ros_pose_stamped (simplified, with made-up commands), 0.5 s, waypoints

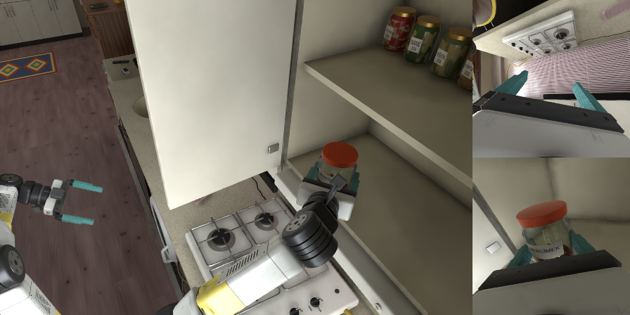R 493 -495 1657, 97 -11 -23, -12 -99 0, 80. L 451 255 1332, 37 -83 -42, 92 27 28, 110. Camera -143 -463 2219, 72 24 -65, 31 -95 -1
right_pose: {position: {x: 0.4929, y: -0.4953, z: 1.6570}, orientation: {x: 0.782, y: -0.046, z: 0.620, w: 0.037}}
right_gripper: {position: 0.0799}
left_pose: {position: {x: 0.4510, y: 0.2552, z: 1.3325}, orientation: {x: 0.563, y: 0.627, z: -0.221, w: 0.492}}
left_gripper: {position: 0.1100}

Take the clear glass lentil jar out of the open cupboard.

right_pose: {position: {x: 0.4116, y: -0.3999, z: 1.6407}, orientation: {x: 0.784, y: 0.059, z: 0.616, w: -0.047}}
right_gripper: {position: 0.0700}
left_pose: {position: {x: 0.4512, y: 0.2555, z: 1.3323}, orientation: {x: 0.804, y: 0.247, z: 0.063, w: 0.538}}
